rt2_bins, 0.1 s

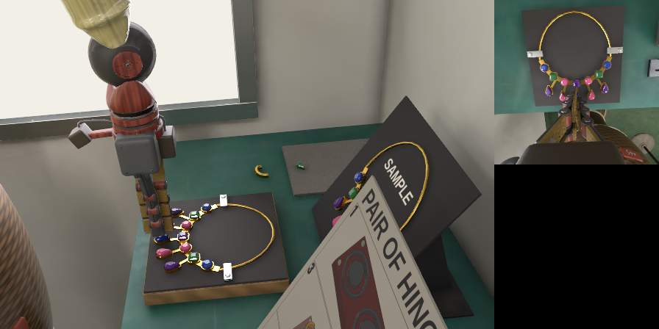R 324 214 62, 0 0 -100, 35 -94 0, 0. Camera 660 -314 567, -27 79 -55, 96 29 -6

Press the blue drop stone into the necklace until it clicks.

0 128 128 125 128 128 128 255
